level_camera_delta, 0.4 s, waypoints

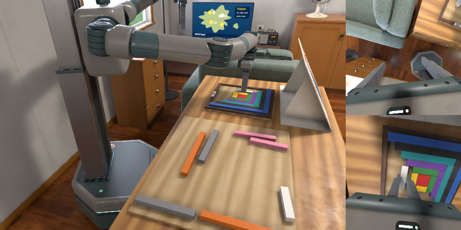R 350 563 1183, -1 100 0, -37 0 -93, 21. L 45 303 1571, 0 100 0, 7 0 -100, 128. Base. Camera 595, -2 51 86, 100 3 0

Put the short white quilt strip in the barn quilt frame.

R501500499500500499497 L500500500500500500500 B500500500
